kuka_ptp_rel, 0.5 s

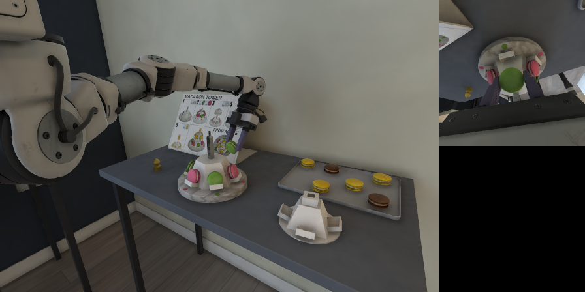R joints -17 101 111 56 66 108 -8, 807 -56 967, -42 23 -88, -47 -88 0, 47. Torso joints 683. Base. Camera 104 -311 1225, 87 38 -32, 39 -92 -5

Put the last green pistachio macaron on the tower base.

PTP_REL {A1 -1.15, A2 -0.06, A3 3.50, A4 3.36, A5 -1.32, A6 -3.02, A7 -0.98}
GRIP(41.6)
